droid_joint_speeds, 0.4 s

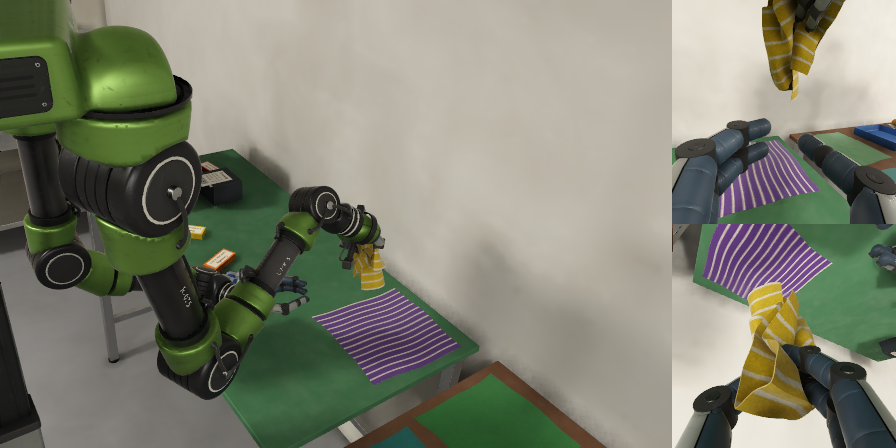R joints -22 9 111 -31 -71 -96, 630 -28 348, 54 39 -74, -64 76 -6, 0, tips 0 -7 145, 12 4 147, -12 4 148. L joints -1 -8 73 104 -70 -31, 530 52 200, 89 -45 9, -45 -89 0, 24, tips 0 21 146, 12 -20 147, -12 -21 147. Torso joints 842. Base. Camera -121 -848 1071, 54 66 -52, 80 -59 9

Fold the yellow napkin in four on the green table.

[0.24, -0.05, -0.04, 0.63, 0.32, -0.64, 1.00, 0.000, 0.000, 0.000, 0.000, 0.000, 0.000, 0.000, 0.000, 0.000, -0.09, 0.15, -0.10, -0.01, 0.02, 0.04, 0.81, 0.000, 0.000, 0.000, 0.000, 0.000, 0.000, 0.000, 0.000, 0.000, 0.000, 0.000, 0.000, 0.000]
